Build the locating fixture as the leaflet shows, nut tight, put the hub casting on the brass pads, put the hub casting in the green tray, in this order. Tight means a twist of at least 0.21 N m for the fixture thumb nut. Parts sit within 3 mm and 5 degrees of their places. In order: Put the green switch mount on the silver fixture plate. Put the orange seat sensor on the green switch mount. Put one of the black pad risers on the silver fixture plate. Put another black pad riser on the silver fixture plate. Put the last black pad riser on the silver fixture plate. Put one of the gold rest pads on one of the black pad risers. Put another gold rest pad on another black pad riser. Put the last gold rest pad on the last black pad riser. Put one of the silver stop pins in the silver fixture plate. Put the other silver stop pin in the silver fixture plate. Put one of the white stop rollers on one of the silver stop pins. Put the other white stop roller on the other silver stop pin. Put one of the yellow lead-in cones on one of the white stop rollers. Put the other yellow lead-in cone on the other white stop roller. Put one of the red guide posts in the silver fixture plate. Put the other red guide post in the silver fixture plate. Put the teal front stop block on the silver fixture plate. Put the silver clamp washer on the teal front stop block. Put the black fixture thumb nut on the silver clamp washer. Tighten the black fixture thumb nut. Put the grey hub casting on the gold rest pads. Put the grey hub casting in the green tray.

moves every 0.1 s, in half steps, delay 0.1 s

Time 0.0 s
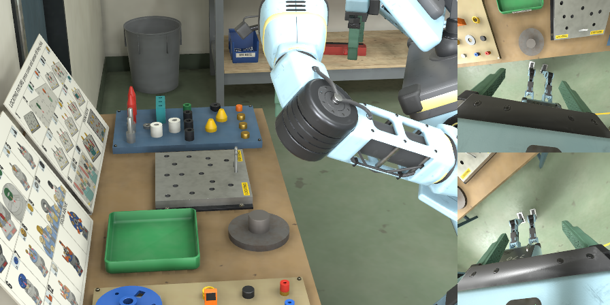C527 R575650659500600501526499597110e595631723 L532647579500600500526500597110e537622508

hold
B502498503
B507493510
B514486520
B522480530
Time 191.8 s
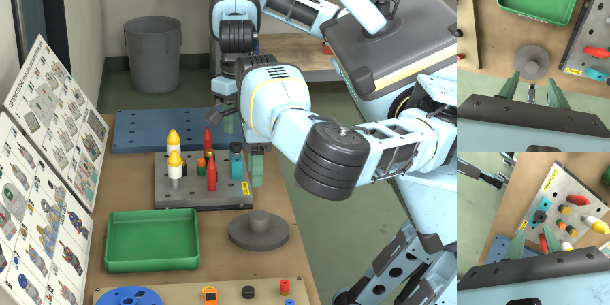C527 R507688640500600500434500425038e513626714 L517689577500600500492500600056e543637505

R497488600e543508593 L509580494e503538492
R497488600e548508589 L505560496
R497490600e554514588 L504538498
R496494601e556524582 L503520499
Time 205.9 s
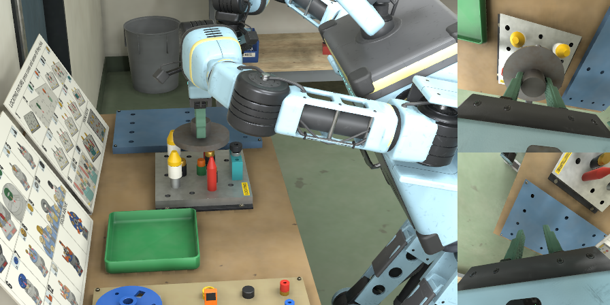C527 R505683690500600501434501425038e541636757 L489685629500600501492499600044e517637557

L474474429e510492446
L467490407e513500431
L465498399e515506428
L465502399e516510431
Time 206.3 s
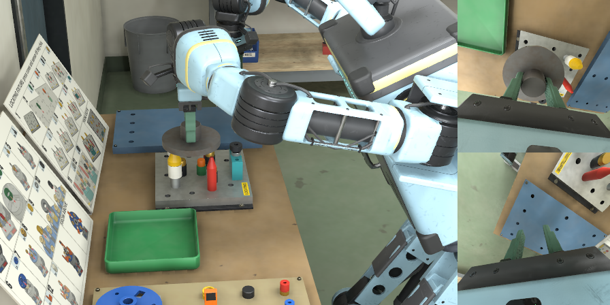C527 R505683690500600501434501425038e541636757 L483682613500600501492499600044e519635547

L467506403e518512438
L469518404e519518440
L468528405e521518444
L468538408e517520454
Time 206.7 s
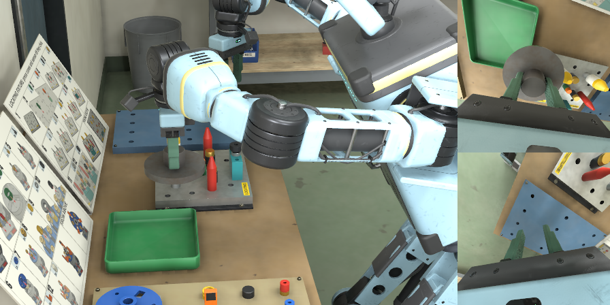C527 R505683690500600501434501425038e541636757 L475687591500600501492499600044e523639532

L468540413e515524460
L473544419498500499500e514530466
L475534427e515518471
L484530448e507516483
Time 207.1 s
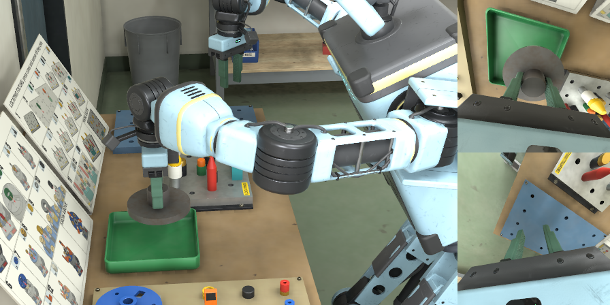C527 R505683690500600501434501425038e541636757 L468698572500600500492500600044e527645523

L491520470e505514489
L497506491e502502497
L500490500500500500500e498494503
Le498496503
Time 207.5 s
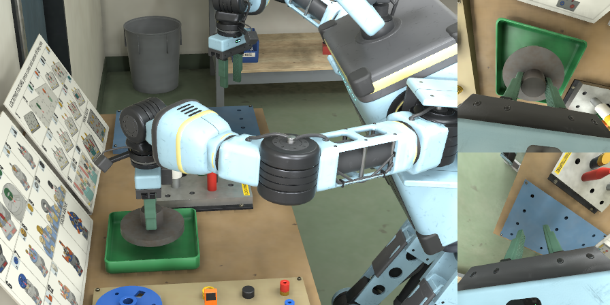C527 R505683690500600501434501425038e541636757 L466704566500600500492500600044e528649519

hold
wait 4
L503488502
hold
hold
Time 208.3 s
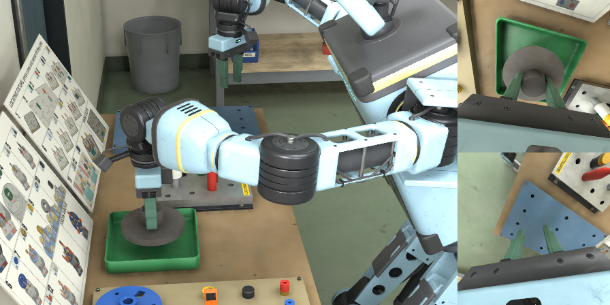C527 R505683690500600501434501425038e541636757 L466704566501600500492500600044e528649520

hold
L499504504
L495520507
L498530506
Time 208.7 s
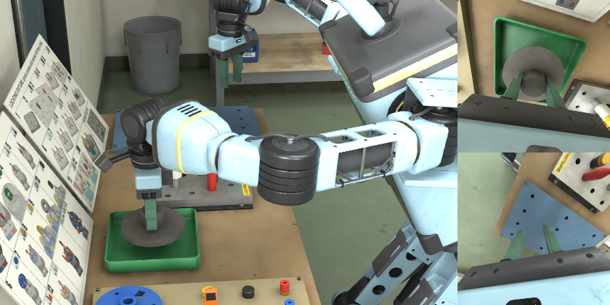C527 R505683690500600501434501425038e541636757 L466706567501600500492500600044e528649520

L501528503
L502518501
L502508501
L502502501
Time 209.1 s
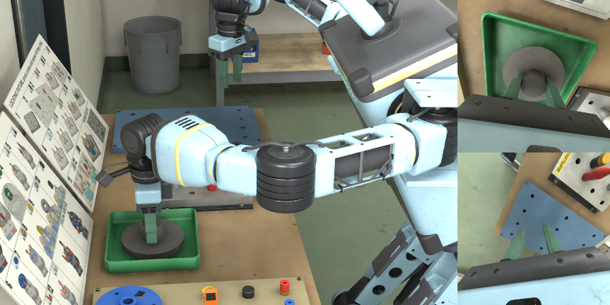C527 R505683690500600501434501425038e541636757 L466713567501600500492500600044e527653520

L502510501500500500519
hold
L503508499
hold
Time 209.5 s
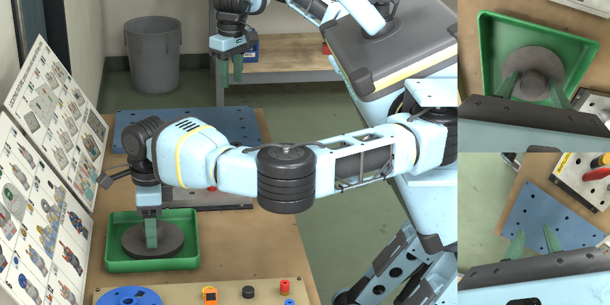C527 R506683690500600501434501425038e541636757 L466714568501600501492499600063e527654521

L501500498
L501484498
L501464498e500478500
L500438500e502464501
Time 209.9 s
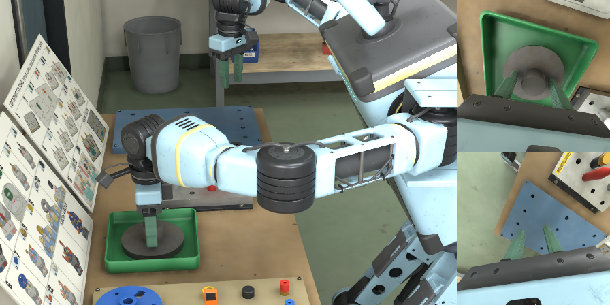C527 R505683690500600501434501425038e541636757 L466712567501600500492500600063e527654521

L502418501
L502410501
L502418501
L500438500
